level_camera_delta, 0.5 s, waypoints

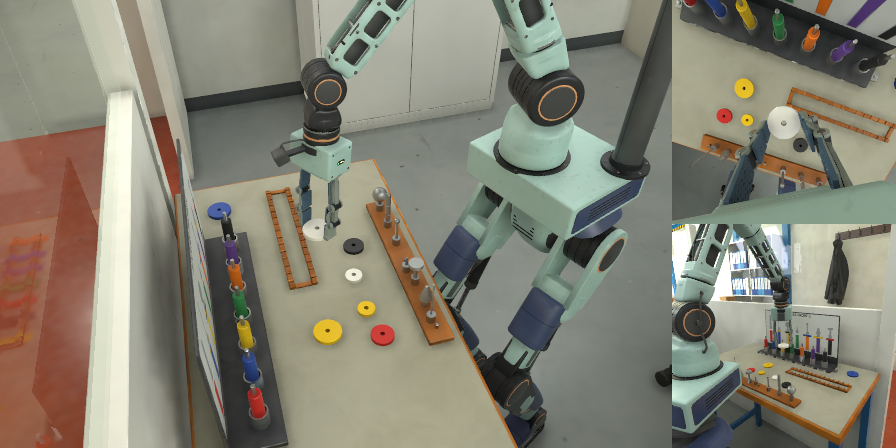R -67 774 868, -9 99 -9, -75 -1 66, 52. Base. Camera 946, -3 67 74, 100 4 0

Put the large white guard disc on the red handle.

R443497312499500500499 B500500500
